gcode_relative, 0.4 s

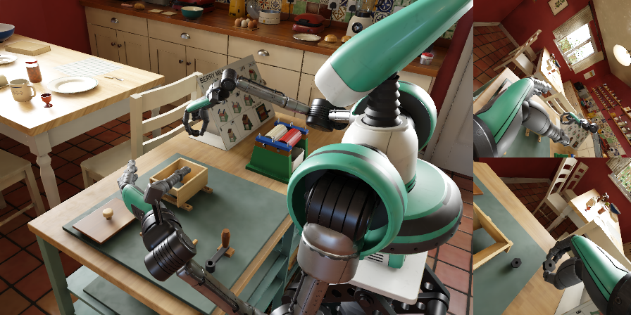R 655 -173 140, 0 1 -100, 96 29 0, 22, tips 15 29 124, 24 67 126, 6 66 125, -10 42 56, -22 42 51. L 410 280 321, 31 -95 8, -95 -30 12, 96, tips 15 12 123, 21 -106 124, 4 -106 125, -13 -107 122, -28 -104 102. Base. Camera -33 735 738, 42 -74 -52, -85 -52 5

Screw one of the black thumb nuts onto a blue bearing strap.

T1 G91 G1 X-37.1 Y-16.8 Z35.6 A0.4 B0.2 C15.9 S7.3
